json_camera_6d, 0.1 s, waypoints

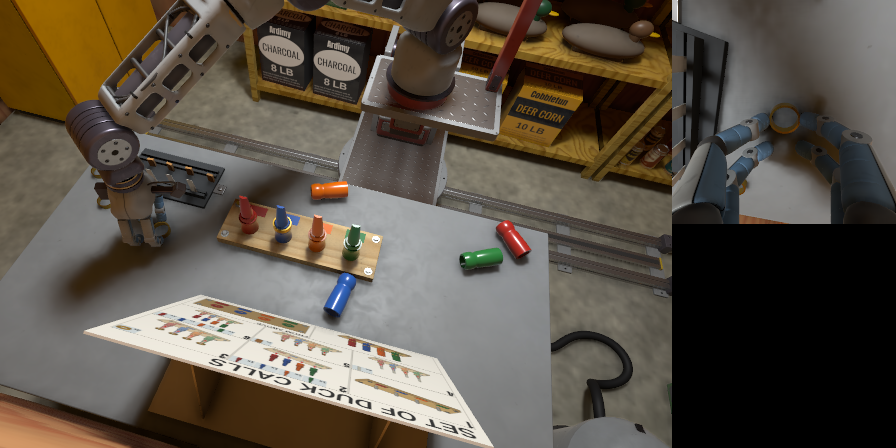R -363 6 798, -12 53 84, 10 85 -52, 32, tips 18 -23 147, 18 25 147, -18 21 146, -18 -20 146. Camera 1583, 6 -53 -85
{"arm": {"position": [-0.363, 0.006, 0.798], "rotation": [0.988, -0.025, 0.153, 0.102, 0.847, -0.521], "gripper": 0.032, "thumb": [0.018, -0.023, 0.147], "index": [0.018, 0.025, 0.147], "middle": [-0.018, 0.021, 0.146], "ring": [-0.018, -0.020, 0.146]}}

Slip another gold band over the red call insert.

{"arm": {"position": [-0.349, -0.012, 0.770], "rotation": [0.988, -0.024, 0.155, 0.102, 0.847, -0.522], "gripper": 0.028, "thumb": [0.018, -0.022, 0.147], "index": [0.018, 0.022, 0.146], "middle": [-0.018, 0.021, 0.146], "ring": [-0.018, -0.022, 0.147]}}
